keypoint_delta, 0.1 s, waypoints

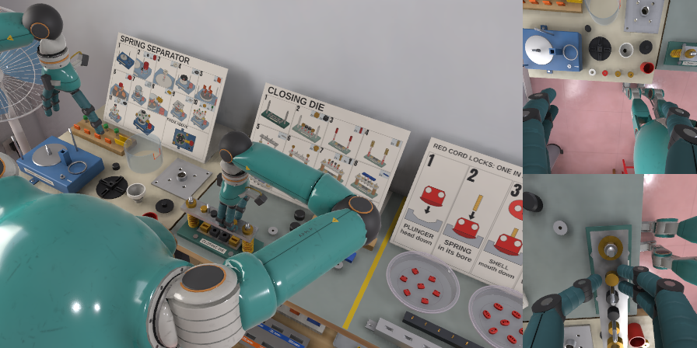R -44 881 734, -2 100 -1, -49 -2 -87, 19, tips 0 -18 145, 12 17 147, -12 18 147. L -416 666 852, 0 100 0, 87 0 -49, 126, tips 0 75 145, 12 -74 147, -12 -74 147. Base. Camera 1794, 2 70 71, 100 -3 0

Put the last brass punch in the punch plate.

R503485500514501525485499475t500483501i500518500m500521499 L500500498500501504500499504 B500499500
